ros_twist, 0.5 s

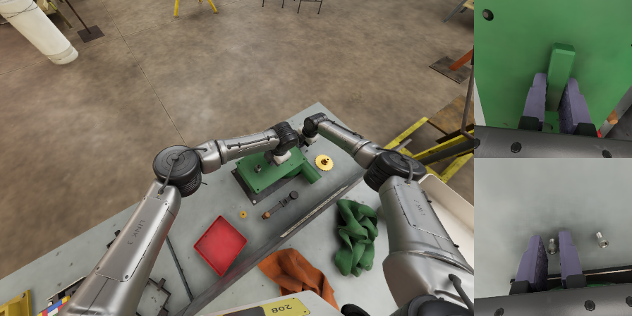R 587 -426 24, 0 0 -100, -92 -38 0, 16. L 466 -206 154, 0 0 -100, -92 -38 0, 18. Base. Camera 220 -11 754, 42 -8 -90, -18 -98 0

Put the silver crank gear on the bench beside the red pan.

right_twist: {linear: {x: -0.001, y: 0.001, z: 0.144}, angular: {x: 0.00, y: 0.01, z: 0.00}}
right_gripper: {position: 0.036}
left_twist: {linear: {x: 0.000, y: 0.008, z: 0.140}, angular: {x: 0.00, y: 0.00, z: 0.00}}
left_gripper: {position: 0.000}
cmd_vel: {linear: {x: 0.000, y: 0.000}, angular: {z: 0.000}}
